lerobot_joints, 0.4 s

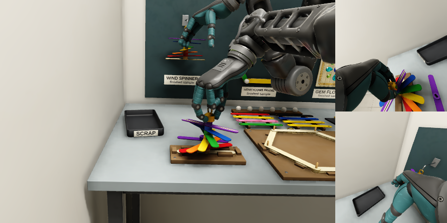R joints 11 -8 -19 136 -31 -110 53, 466 -158 268, 29 26 -92, 67 -74 0, 96, tips 15 -12 123, 21 106 124, 4 106 125, -13 107 122. L joints 60 32 -87 118 26 -100 105, 452 73 111, 0 -1 -100, -92 -39 0, 19, tips 15 -29 124, 24 -63 125, 6 -64 125, -10 -43 56. Torso joints 391. Camera 571 639 300, -3 -95 -31, -100 2 3
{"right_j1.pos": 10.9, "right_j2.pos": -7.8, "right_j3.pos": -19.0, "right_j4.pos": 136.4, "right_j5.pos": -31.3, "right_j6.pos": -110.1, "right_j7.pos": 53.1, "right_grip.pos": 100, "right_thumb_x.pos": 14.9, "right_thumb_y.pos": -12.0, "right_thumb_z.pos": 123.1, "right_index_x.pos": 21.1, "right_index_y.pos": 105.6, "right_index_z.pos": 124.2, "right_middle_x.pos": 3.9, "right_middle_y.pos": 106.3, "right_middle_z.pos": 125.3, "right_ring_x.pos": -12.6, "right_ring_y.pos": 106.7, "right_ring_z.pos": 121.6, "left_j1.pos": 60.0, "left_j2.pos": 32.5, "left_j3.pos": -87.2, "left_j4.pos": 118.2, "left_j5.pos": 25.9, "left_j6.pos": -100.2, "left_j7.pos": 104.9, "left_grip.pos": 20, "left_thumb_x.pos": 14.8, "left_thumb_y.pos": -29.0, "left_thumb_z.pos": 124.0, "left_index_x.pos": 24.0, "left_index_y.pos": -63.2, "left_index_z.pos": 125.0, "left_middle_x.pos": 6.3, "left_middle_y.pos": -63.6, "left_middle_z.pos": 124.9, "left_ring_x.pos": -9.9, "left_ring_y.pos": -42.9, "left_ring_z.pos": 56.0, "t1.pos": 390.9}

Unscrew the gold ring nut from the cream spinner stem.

{"right_j1.pos": 10.9, "right_j2.pos": -7.9, "right_j3.pos": -19.0, "right_j4.pos": 136.4, "right_j5.pos": -31.3, "right_j6.pos": -110.1, "right_j7.pos": 53.0, "right_grip.pos": 100, "right_thumb_x.pos": 14.9, "right_thumb_y.pos": -12.0, "right_thumb_z.pos": 123.1, "right_index_x.pos": 21.1, "right_index_y.pos": 105.6, "right_index_z.pos": 124.2, "right_middle_x.pos": 3.9, "right_middle_y.pos": 106.3, "right_middle_z.pos": 125.3, "right_ring_x.pos": -12.6, "right_ring_y.pos": 106.7, "right_ring_z.pos": 121.6, "left_j1.pos": 59.8, "left_j2.pos": 31.4, "left_j3.pos": -86.6, "left_j4.pos": 117.2, "left_j5.pos": 26.5, "left_j6.pos": -102.2, "left_j7.pos": 106.0, "left_grip.pos": 37, "left_thumb_x.pos": 15.4, "left_thumb_y.pos": -22.2, "left_thumb_z.pos": 124.0, "left_index_x.pos": 24.0, "left_index_y.pos": -71.8, "left_index_z.pos": 125.0, "left_middle_x.pos": 6.3, "left_middle_y.pos": -71.6, "left_middle_z.pos": 124.8, "left_ring_x.pos": -9.9, "left_ring_y.pos": -40.8, "left_ring_z.pos": 61.7, "t1.pos": 391.0}
